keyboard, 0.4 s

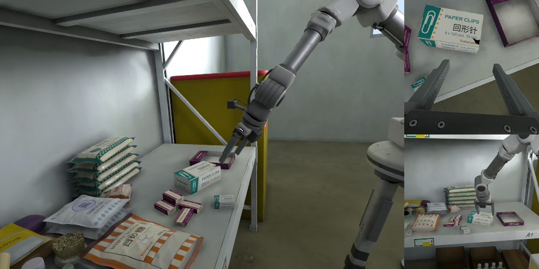R 78 258 690, -40 83 39, 68 -2 73, 76. Camera 876, -2 26 97, 100 6 0

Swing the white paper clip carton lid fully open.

> a40 f14 w14 k5 l7
